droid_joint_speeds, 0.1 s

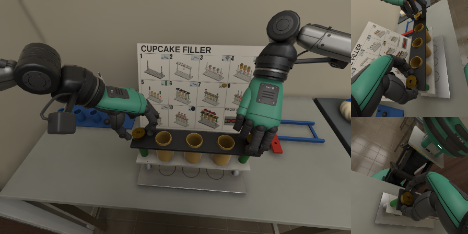R joints 95 39 -89 98 125 -103 -107, 372 -115 994, -1 0 -100, -99 17 1, 35, tips 15 22 124, 23 72 125, 6 72 125, -10 40 66, -22 40 59. L joints 82 85 -76 141 90 -54 0, 345 154 994, 0 -1 -100, -55 83 -1, 35, tips 15 -22 124, 24 -72 125, 7 -72 125, -10 -40 65, -22 -39 59. Torso joints 269. Base. Head 11 43. Camera 123 15 1321, 65 14 -75, 19 -98 -2

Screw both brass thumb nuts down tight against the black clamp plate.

[0.00, 0.02, 0.00, 0.02, 0.00, 0.00, 0.00, 0.66, 0.008, 0.021, 0.000, 0.000, -0.020, 0.000, 0.000, -0.023, 0.001, 0.000, 0.000, 0.000, 0.000, 0.000, 0.000, 0.00, -0.01, 0.00, 0.01, -0.01, -0.01, 0.02, 0.66, 0.000, -0.021, 0.000, 0.000, 0.020, 0.000, 0.000, 0.031, 0.000, 0.000, 0.000, 0.000, 0.000, 0.000, 0.000, 0.000, 0.000, 0.000, 0.00, 0.00, 0.00]
